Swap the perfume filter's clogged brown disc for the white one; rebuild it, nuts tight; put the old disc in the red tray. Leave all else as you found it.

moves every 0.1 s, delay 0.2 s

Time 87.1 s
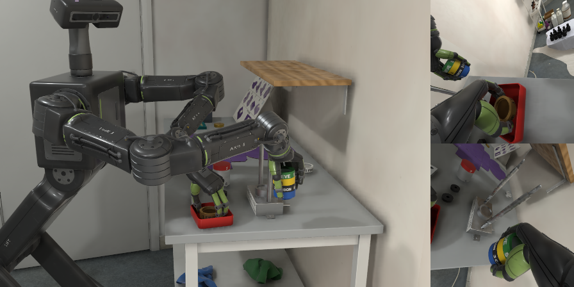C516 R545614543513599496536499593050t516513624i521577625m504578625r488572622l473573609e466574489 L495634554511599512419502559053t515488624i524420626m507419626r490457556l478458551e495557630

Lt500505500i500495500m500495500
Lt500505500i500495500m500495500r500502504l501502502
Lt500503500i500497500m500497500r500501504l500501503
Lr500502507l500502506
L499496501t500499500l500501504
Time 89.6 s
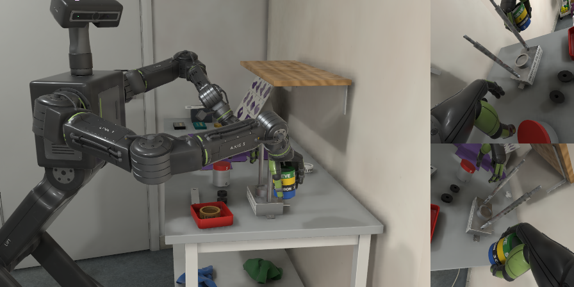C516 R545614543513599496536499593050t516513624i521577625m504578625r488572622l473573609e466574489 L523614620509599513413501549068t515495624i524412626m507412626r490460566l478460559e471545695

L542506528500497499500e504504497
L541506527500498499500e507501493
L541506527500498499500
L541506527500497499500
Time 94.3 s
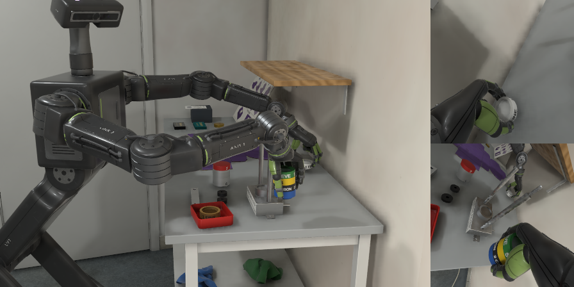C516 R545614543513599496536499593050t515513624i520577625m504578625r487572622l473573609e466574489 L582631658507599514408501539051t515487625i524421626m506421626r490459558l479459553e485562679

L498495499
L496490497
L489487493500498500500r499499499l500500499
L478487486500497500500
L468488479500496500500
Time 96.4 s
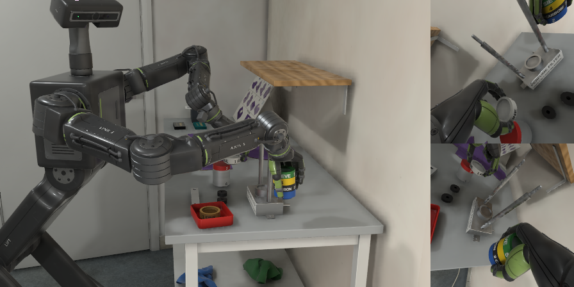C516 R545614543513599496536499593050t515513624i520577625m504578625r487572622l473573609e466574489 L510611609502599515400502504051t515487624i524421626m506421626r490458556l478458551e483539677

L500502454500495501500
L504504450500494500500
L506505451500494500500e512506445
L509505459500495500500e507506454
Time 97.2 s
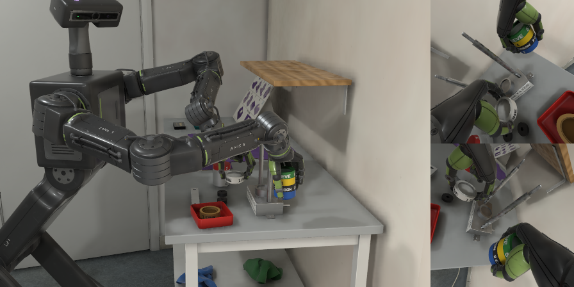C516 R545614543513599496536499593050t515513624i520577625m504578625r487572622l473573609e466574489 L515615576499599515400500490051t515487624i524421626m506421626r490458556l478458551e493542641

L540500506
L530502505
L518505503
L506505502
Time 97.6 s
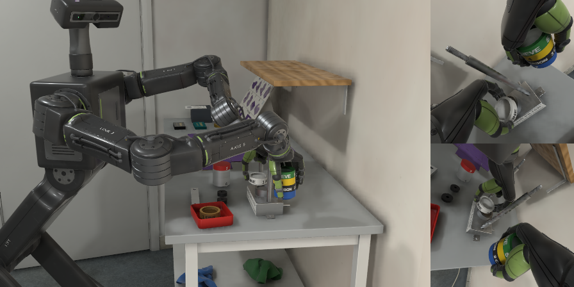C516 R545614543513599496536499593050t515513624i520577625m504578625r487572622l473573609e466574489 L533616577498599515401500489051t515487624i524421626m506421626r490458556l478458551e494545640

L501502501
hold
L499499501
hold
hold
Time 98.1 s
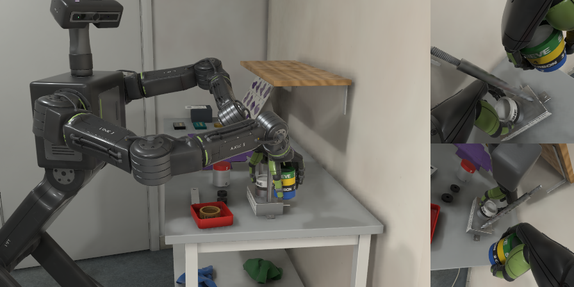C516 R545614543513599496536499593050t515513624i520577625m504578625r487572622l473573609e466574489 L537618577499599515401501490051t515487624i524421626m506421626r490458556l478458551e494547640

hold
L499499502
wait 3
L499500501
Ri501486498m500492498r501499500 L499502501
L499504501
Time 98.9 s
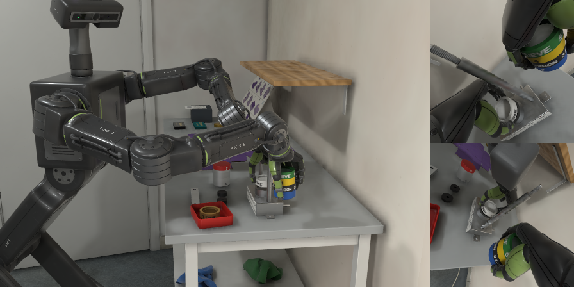C516 R545614543513599496536499593050t515513624i520577625m504578625r487572622l473573609e466574489 L537618578499599515401501490051t515487624i524421626m506421626r490458556l478458551e494547640

L499504501
L499504501
L499504501
hold
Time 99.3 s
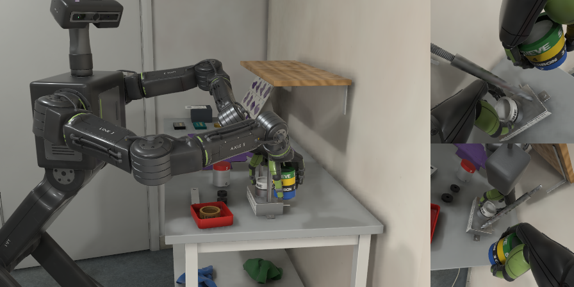C516 R545614543513599496536499593050t515513624i522577625m504578625r488572622l473573609e466574489 L537620577499599515401501490051t515487624i524422626m506421626r490458556l478458551e494548640

hold
L499500501t500486498i499506499m500508498r500499500
Lt500495500i500502500m500503500r500499500
Lt500501500i500499500m500499500r500501500
Lt500503500i500497500m500497500r500501500
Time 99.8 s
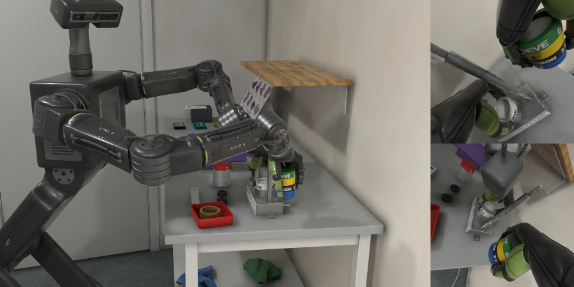C516 R545614543513599496536499593050t515513624i522577625m504578625r488572622l473573609e466574489 L537621577499599515401501490052t515488624i524422625m506421626r490457556l478458551e494549640

Lt500504500i500495500m500495500
Lt500506500i500492500m500492500r500501504l501501504
Lt500503500i500494500m500495500l500501503
Li500497500r500501507l501502506
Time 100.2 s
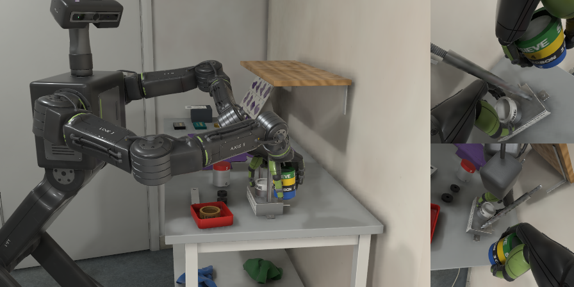C516 R545614543513599496536499593050t515513624i522577625m504578625r488572622l473573609e466574489 L537621578499599515401501490063t515493625i524416626m506415626r490459557l478459552e494549640

L499497501t500499500l500500503
L499488501r500500504l500500503
L498480501r500500502l500500502e498487500
Rt502523497i499486497m500491498 L491484500r500500502l501501502
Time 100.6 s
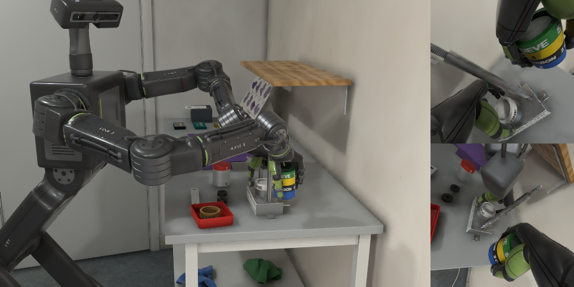C516 R545614543513599496536499593050t515513624i522577625m504578625r488572622l473573609e466574489 L536621578499599515401500490066t515494624i524413626m506413626r490460564l478460557e494549640

L482493499
L468498497
L458497497
L455496500500501500500e498492500
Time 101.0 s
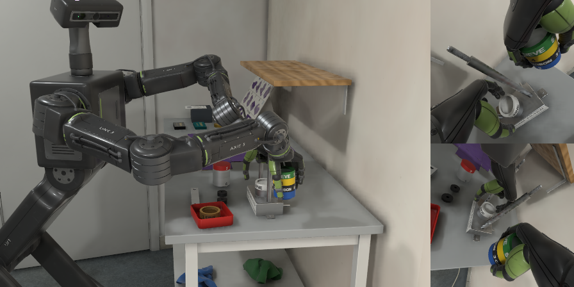C516 R545614543513599496536499593050t515512625i521576625m504577625r488571622l473573609e466574489 L531616577499599515401501490066t515493624i524413626m506413626r490460566l479461559e494544641

R498497501 L459496506500503500500t500501500i500499500m500499500
R496493501500501500500 L469497518499507500500
R493490501500503500500 L478498531497511501500
R483492501499509500500 L484499543496514502500
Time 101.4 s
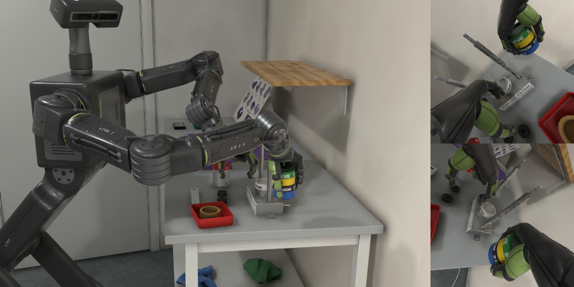C516 R545613543513599496536499593050t515512625i521576625m504577625r488571622l473573609e466574489 L513614578500599514400501493067t515494625i524412626m506413626r490460566l479461559e493541642

R470496501499514500500 L487499550496516502500e482500570
R458498500500519500500 L488498551495517501500e472502575
R452499500501522500500 L488498550495517501500e462507577
R453500504501523501500 L489498550496517501500e453513573
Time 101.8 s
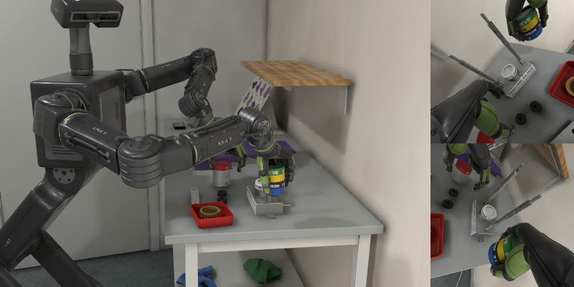C516 R533611543512599493554499584050t515512625i521576625m504577625r488571622l473573609e458573478 L506614599501600507402500518067t515494625i524412626m506412626r490460566l479461559e485541674

R460500510501523502500 L490498546497515501500e449515564
R471500521501523502500 L493499536497512501500
R482500531500523501500 L495500522498508501500
R490499541500523501500 L498500511
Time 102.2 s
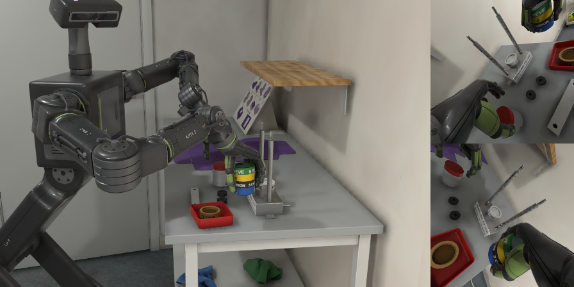C516 R516611547509599490580499560050t515512625i521576625m504577625r488571622l473573609e452573473 L502613618501600501408501540067t515494625i524412626m506412626r490460566l479461559e464547702

R495499546501523501500e538501545 L499499503
R496499547501523500500e537499551 L499499500500500500500
R498499544500522500500e532500552
R507499535500517500500e524500547
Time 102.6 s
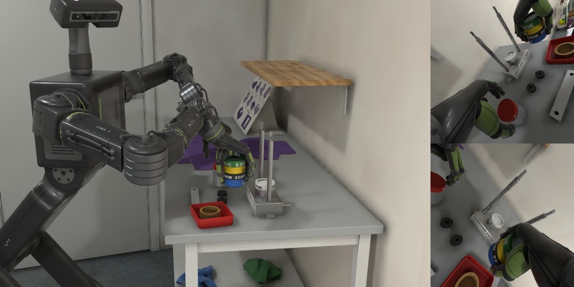C516 R513612563505599488594499533050t515512625i521576625m504577625r488571622l473573609e463574485 L502614621500600500410500543067t515494625i524412626m506412626r490460566l479461559e460548705

R519499525500511500500e516498536
R532499514501506500500e510498526
R541500507e507497520 L500498498
R541500503e505496515
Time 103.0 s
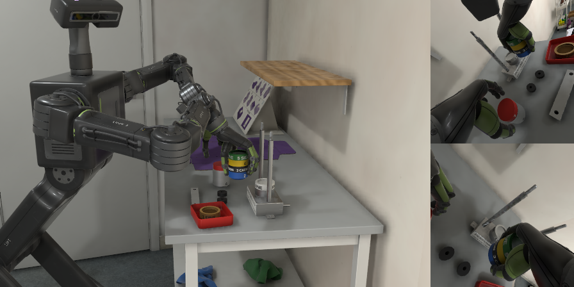C516 R519612578502599487599499511050t515512625i521576625m504577625r488571622l473573609e474573505 L501614621500600500410500543067t515494625i524412626m506412626r490460566l479461559e460549705

R534500502
R521503501
R509506500
R502504499
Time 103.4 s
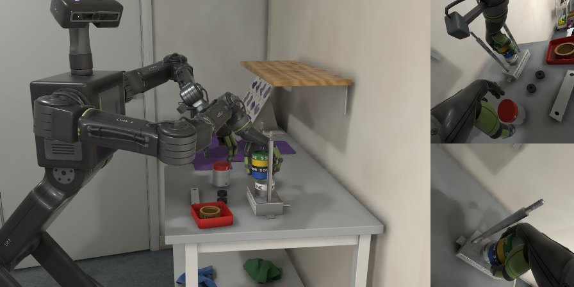C516 R536613580502599487600499510050t515512625i521576625m504577625r488571622l473573609e477572513 L502613621500600500410500543067t515494625i524412626m506412626r490460566l479461559e460548705

hold
R499499499
hold
hold
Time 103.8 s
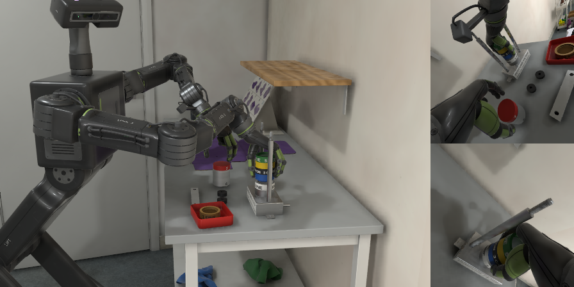C516 R537614580502599487599499510050t515512625i521576625m504577625r488571622l473573609e477573514 L502613621501600500410500543067t515494625i524412626m506412626r490460566l479461559e460548705

hold
R499498498
L498499498
hold
L499499499
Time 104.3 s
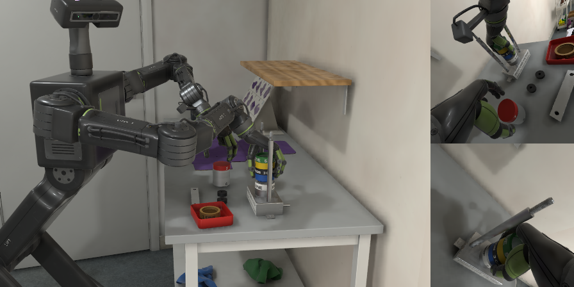C516 R537615579502599487599499510050t515512625i521576625m504577625r488571622l473573609e477573514 L502613621500600500410500543067t515494625i524412626m506412626r490460566l479461559e460548705

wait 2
R499500499
R500502499500501501500
R500504499
R499504500
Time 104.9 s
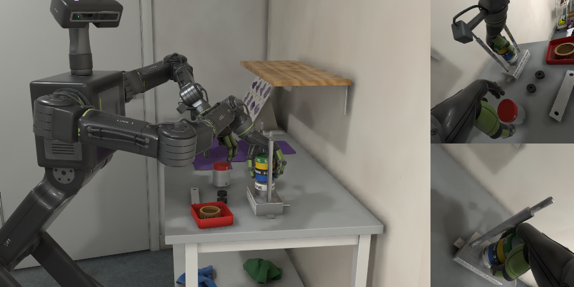C516 R537615579502599488599499510050t515512625i521576625m504577625r488571622l473573609e477573513 L502613621500600500410500543067t515494625i524412626m506412626r490460566l479461559e460548705

R498503499
R498502498
R499501498
R499500499
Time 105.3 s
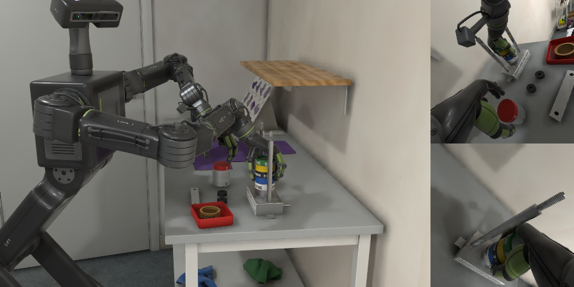C516 R537617580501599487600500509050t515512625i521576625m504577625r488571622l473573609e477574514 L502614621500600500410500543067t515494625i524412626m506412626r490460566l479461559e460548705

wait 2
Rt501512499i499493499m500496499
Rt500501500i500500501m500499500
Rt500498500i500502500m500502500r500502500l500502500
Rt500496500i500504500m500504500r500505500l500505500
Rt500491500i500511500m500511500r500515500l500514500
Rt500493500i500510500m500509500r500515500l500515500
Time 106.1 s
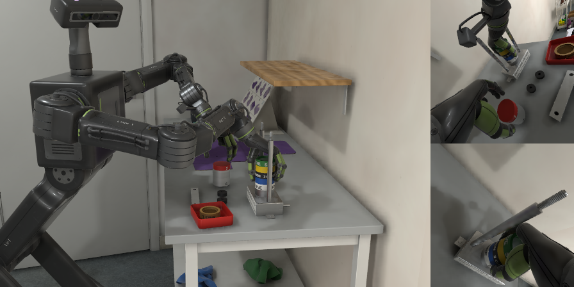C516 R537617579501599487600500509053t515510625i521578626m504578625r488572622l473573609e476574514 L502613621500600500410500543067t515494625i524412626m506412626r490460566l479461559e460548705

R499499499t500497500i500506500
Rt500501500
R499491499t500494500i500508500m500508500r500509500l500507497
R499476499l500507497
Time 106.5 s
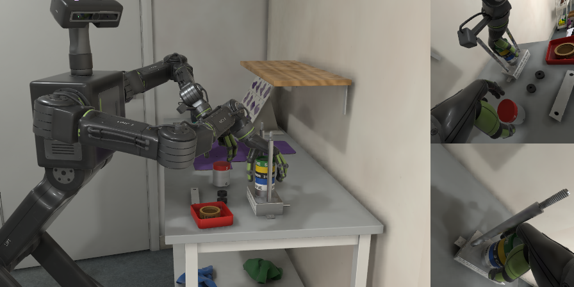C516 R537618579501599487600500509070t515503625i521588626m504588625r488587622l472590609e476575514 L502614621500600500410500543067t515494625i524412626m506412626r490460566l479461559e460548705

R499461499
R498453500e503474502
R494460499
R488479498
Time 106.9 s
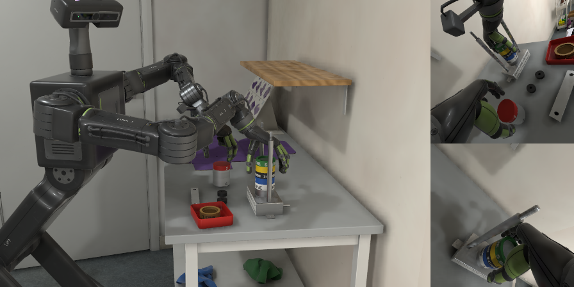C516 R537606579501599488600500509084t515497625i521596626m504596625r488596622l472597606e477567514 L502614621500600500410500543067t515494625i524412626m506412626r490460566l479461559e460548705

R477494497
R463497495
R455497493500499500500
R454497489
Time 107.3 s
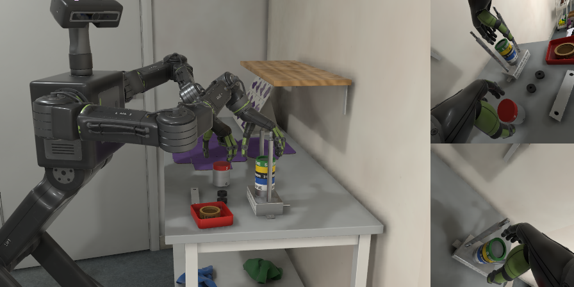C516 R532598579502599487600500509084t515497625i521596626m504596625r488596622l472597606e477565512 L502614621500600500410500543067t515494625i524412626m506412626r490460566l479461559e460548705

R460497481501498501500t500503500i500496500m500495500r500496500l500495502e490501473 L499499499500497500500
R469498470501496501500e485501464 L500498500500492500500
R476499460502495501500t500503500i500496500m500495500r500496500e478504456 L502498500500485499500
R480501453502494502500t500503500i500497500r500497500e471506451 L503497501500475499500
